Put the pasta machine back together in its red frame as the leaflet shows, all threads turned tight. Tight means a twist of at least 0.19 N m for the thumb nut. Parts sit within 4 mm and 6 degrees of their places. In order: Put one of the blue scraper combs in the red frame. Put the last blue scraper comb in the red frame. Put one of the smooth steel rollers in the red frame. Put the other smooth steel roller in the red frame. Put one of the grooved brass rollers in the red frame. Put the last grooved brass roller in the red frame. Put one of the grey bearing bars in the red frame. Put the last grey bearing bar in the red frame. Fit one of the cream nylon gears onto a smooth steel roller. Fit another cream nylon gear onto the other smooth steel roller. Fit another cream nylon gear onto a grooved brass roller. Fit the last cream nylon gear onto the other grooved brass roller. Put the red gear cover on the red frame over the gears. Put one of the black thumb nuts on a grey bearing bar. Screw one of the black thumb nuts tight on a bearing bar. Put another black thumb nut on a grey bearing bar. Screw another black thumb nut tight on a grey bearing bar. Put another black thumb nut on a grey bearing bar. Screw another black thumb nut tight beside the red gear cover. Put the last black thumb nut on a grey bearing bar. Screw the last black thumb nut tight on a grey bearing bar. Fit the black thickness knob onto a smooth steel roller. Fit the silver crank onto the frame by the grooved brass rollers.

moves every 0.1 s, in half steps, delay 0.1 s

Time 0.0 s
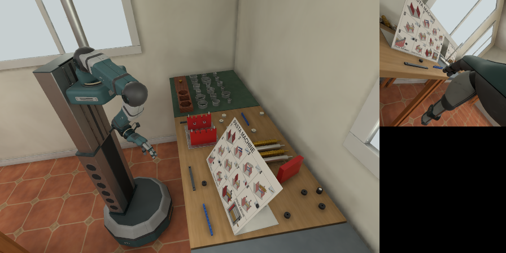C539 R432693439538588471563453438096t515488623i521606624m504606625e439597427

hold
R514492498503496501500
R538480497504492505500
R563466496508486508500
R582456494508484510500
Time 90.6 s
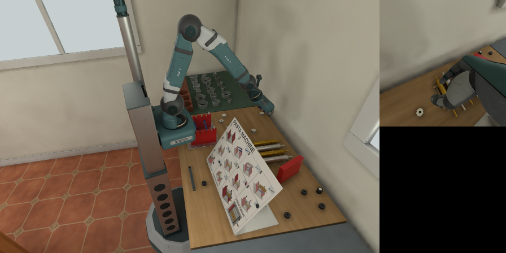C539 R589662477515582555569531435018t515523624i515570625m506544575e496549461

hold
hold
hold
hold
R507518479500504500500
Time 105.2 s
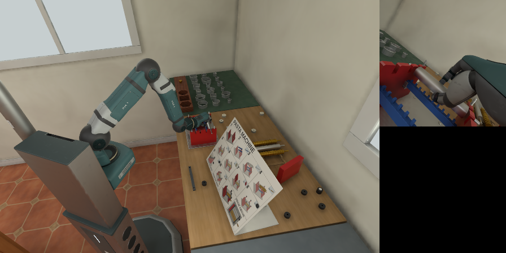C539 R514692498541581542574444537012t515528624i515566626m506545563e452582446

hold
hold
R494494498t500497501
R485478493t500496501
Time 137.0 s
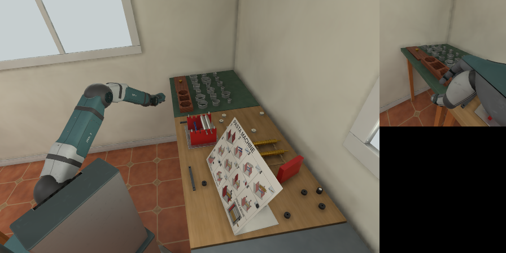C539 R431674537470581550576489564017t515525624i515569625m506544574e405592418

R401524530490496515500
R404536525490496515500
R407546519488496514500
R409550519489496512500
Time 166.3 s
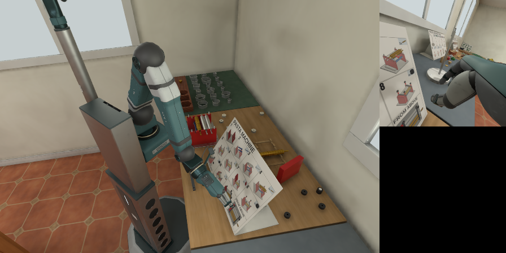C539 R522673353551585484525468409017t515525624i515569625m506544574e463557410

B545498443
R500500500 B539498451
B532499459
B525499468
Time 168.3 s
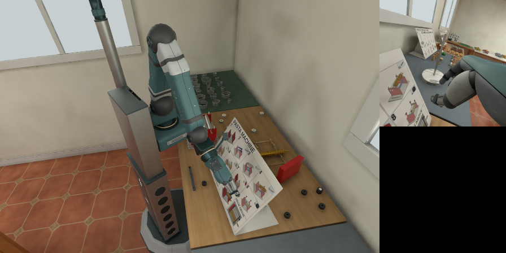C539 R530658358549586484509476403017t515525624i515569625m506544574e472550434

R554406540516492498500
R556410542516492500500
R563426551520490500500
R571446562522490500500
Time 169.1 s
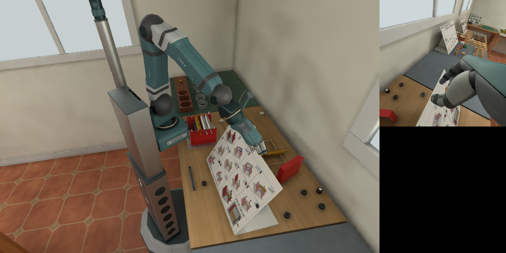C539 R555633382548586516522505403017t515525624i515569625m506544574e463545453

R568504596523490507500
R563504600523490509500
R559506603523492511500
R559516599521492512500
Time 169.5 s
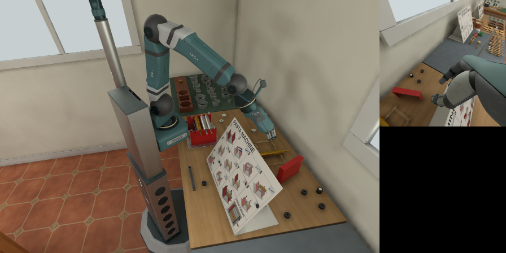C539 R568633402541585533528523407017t515525624i515569625m506544574e466546453

R557544587517492510500
R552572570513494510500
R546592556509494507500
R541600545508496505500
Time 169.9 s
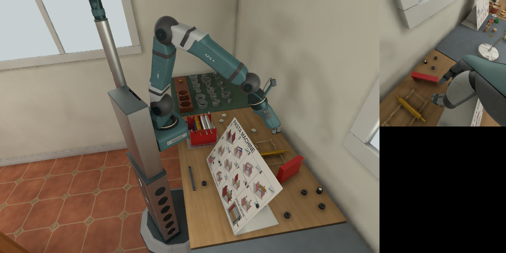C539 R578644418533584544530535411017t515525624i515569625m506544574e476547450

R540602541506496505500
R540604539506496505500
R540604539506498505500
R538604538505498507500
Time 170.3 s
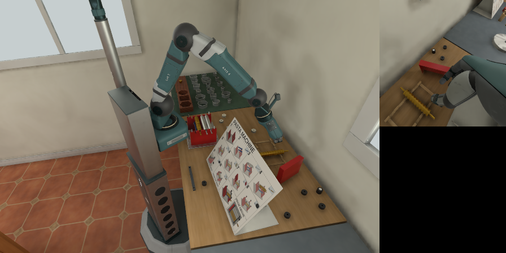C539 R586665427528583549531541414017t515525624i515569625m506544574e493554447

R536602536505498507500
R536600536506498505500
R536598536506498505500
R534592534504498504500
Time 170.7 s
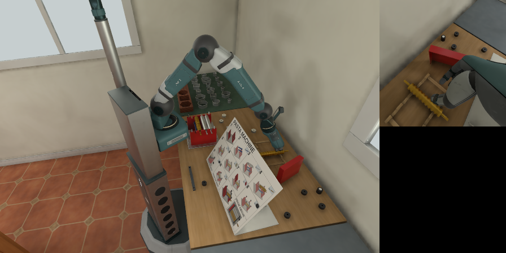C539 R594686435523582552530545416017t515525624i515569625m506544574e510564445

R527578527504500504500
R520560520
R511532511502500502500
hold
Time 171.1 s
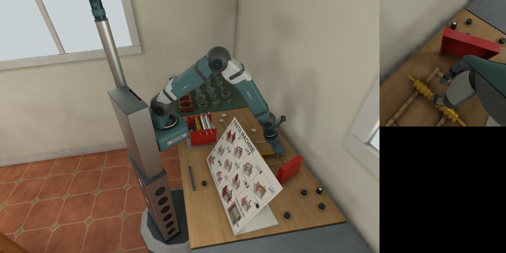C539 R599701441520582554529548417017t515525624i515569625m506544574e522576446

R500500500
hold
R498504500500500498500
R491522507500502496500
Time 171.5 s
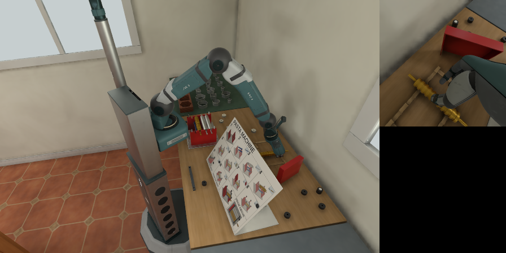C539 R599702441519582554529548417017t515525624i515569625m506544574e523577446

R482538514501504494500
R482542518503504494500
R488534517503504494500
R492526513
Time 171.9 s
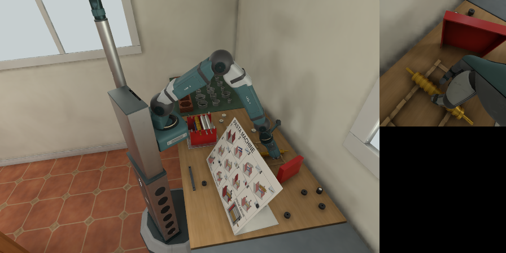C539 R596708444524580555528548417017t515525624i515569625m506544574e525579447

R495522509500502498500
R497512506500502498500
hold
Rt500501500
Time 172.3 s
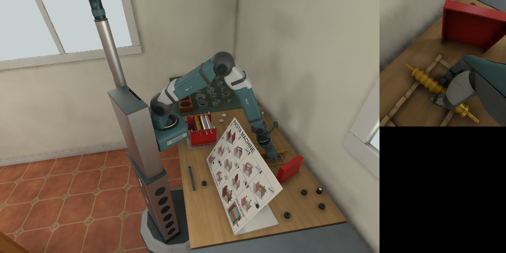C539 R596712445526579555528548417017t515524624i515568625m506544574e526582447

hold
Ri500497501
Rt500501500
Rt500500499i500496500
Rt500500499i500494500
Rt500500501i500494500
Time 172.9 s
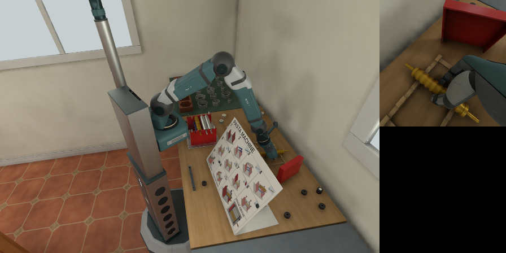C539 R596712445526579555528548417015t515524624i516565626m506544574e526582447

Rt500504500i500496499
Rt501513498i502490496m500500498
Rt502521494i503484493m500500497
Rt502522494i503482493
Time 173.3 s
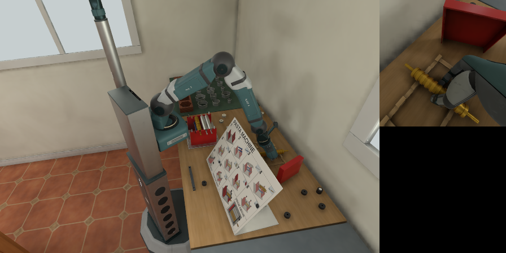C539 R596712445526579555528548417014t515524625i515562625m506544574e527582447

Rt502522493i503481493m500500497
R500498498m500500497
R503490494500498502500m500500497
R503478488t501521494i503480493m500500497
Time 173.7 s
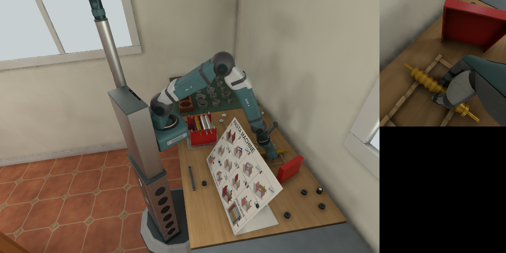C539 R596712445526579555528548417012t516526624i516562625m506544570e527582447

R506466485498498504500
R506460481497498506500t502520494i503479492m500500497
R508458479497496506500
R508460481t504519494m500500497
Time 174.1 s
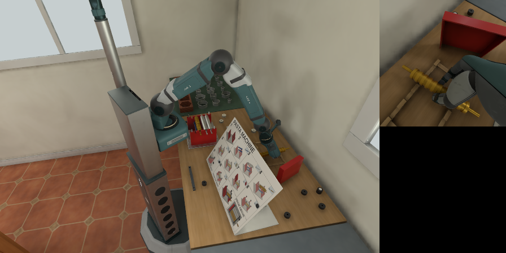C539 R597706442523581555528548417011t514527624i516563626m506544567e524579446

R503476488500498502500
R500490496500500502500
R500498500t504520494m500501498
hold
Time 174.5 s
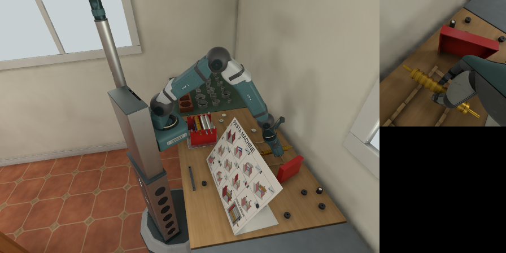C539 R597701440520582554528548417011t514527624i516562625m506544564e522576445

R500498504500498500500
R501494524498490496500
R503492549495482491500
R504488573493476487500
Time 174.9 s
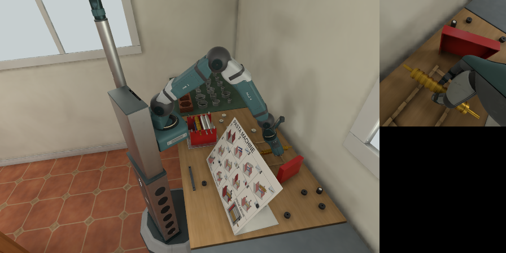C539 R598701441519582554531547418012t515527624i516563625m506545562e522576446

R504486589494470485500
R505486595492466485500
R503486597492466483500
R501486601492468483500
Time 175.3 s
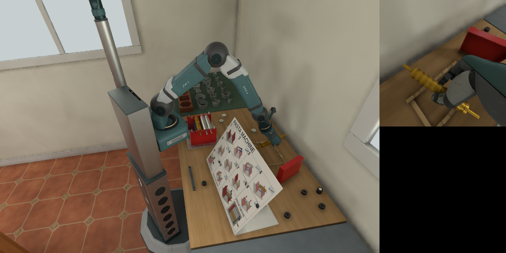C539 R598698458516583554552539424012t515527624i516562625m506545562e521573454

R497484602494468483500
R491484602494466483500
R485484601492466481500
R482486603494466481500
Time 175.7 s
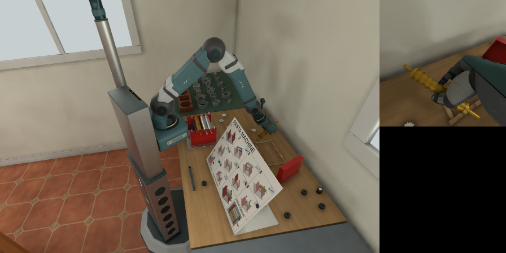C539 R598696478514584552573527437012t515527624i516562625m506545562e519572463

R480486602494468481500
R478484602494468481500
R474484602494468479500
R469486599496468479500
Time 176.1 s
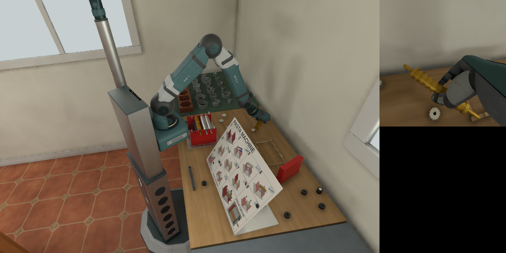C539 R594693499513585551589513456012t515527624i516562625m506545562e516570472

R461486598496468479500
R457484598496468479500
R455486598496468479500
R455486598496468479500
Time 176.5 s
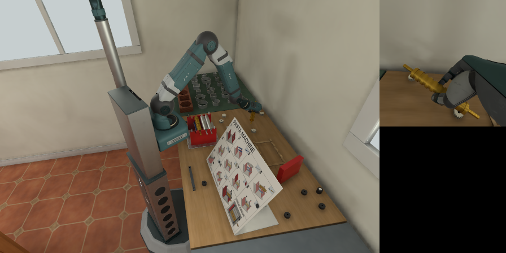C539 R586690519514585551598497478012t515527624i516562625m506545562e513570480

R451486595496468479500
R445484592498468478500
R438486590498470478500
R434486589498470478500
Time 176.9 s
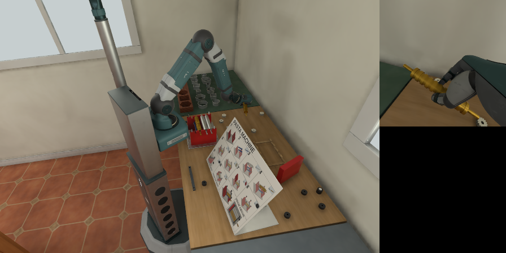C539 R577687538515584552598481501012t515527624i516562625m506545562e509570489

R432486589500470478500
R430486587501470476500
R426486584501470476500
R420484582503470476500
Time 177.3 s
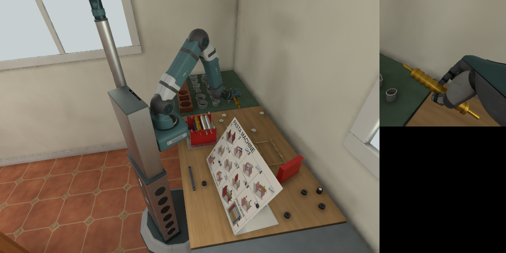C539 R563684556518582555591465522012t515527624i516562625m506545562e504571497

R415486577503470476500
R411486573503470474500
R410486570505472474500
R408486570507472475500
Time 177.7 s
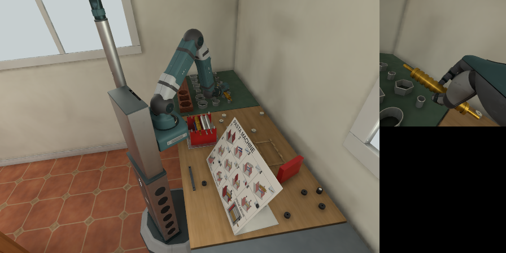C539 R546681572520578559576449540012t515527624i516562625m506545562e498572506

R406486568507472477500
R401486561507472477500
R397486555509474475500
R398486549511474475500
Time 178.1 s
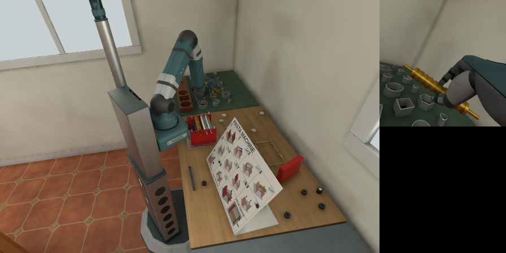C539 R527678585521571567556435551012t515527624i516562625m506545562e491575514

R398486547511476477500
R409488542510478481500
R424490536508482485500
R453494521505490491500
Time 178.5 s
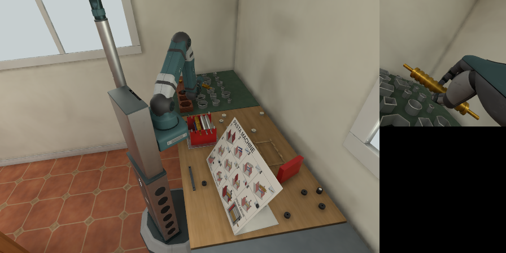C539 R507675595520563575535424554012t515527624i516562625m506545562e483578521

hold
hold
hold
hold
